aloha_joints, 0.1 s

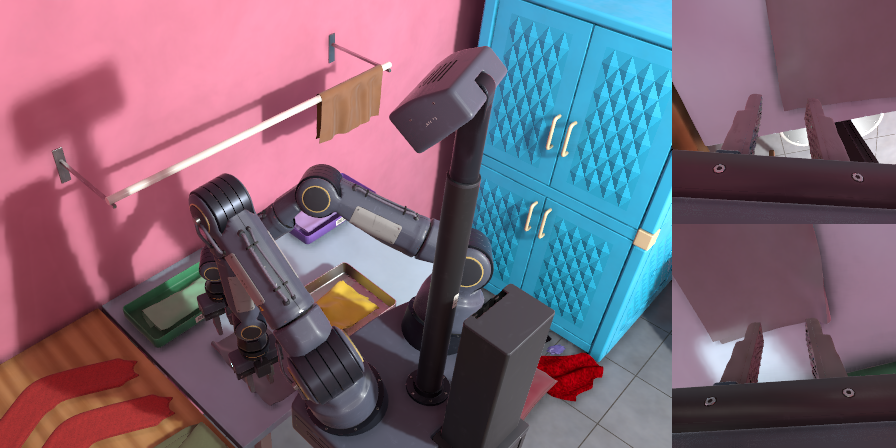R joints -35 82 -2 62 -21 52 -116, 491 132 69, -1 -5 -100, 24 97 -5, 35. L joints -13 51 -19 133 -120 2 107, 304 178 68, -1 -6 -100, -24 -97 6, 36. Torso joints 591. Base. Camera -485 721 1351, 54 -53 -65, -69 -72 2
[-0.232, 0.889, -0.338, 2.318, -2.102, 0.041, 1.872, 0.33, -0.612, 1.427, -0.032, 1.074, -0.366, 0.916, -2.030, 0.32, 0.591, 0.000, 0.000, 0.000]

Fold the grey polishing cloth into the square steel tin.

[-0.353, 0.914, -0.444, 2.301, -2.131, -0.029, 1.817, 0.37, -0.614, 1.356, -0.087, 1.210, -0.306, 0.814, -1.938, 0.37, 0.591, 0.000, 0.000, 0.000]
